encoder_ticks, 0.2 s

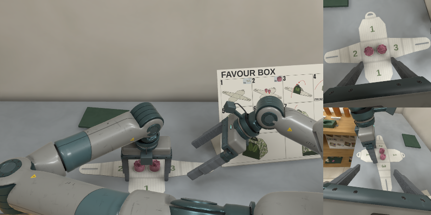R joints 68 0 -68 93 -106 67 -9, 527 285 84, -3 71 -71, 100 5 0, 128. L joints 47 73 -46 128 -111 92 62, 498 422 15, 24 5 -97, 22 -98 0, 105. Torso joints 612. Camera -381 216 862, 82 15 -55, 19 -98 2
2820,2053,1273,3111,840,2808,1950,128,2579,2874,1523,3506,784,3095,2750,105,612

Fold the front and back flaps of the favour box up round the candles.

2821,2051,1273,3109,841,2808,1949,128,2579,2875,1523,3505,785,3094,2748,93,612
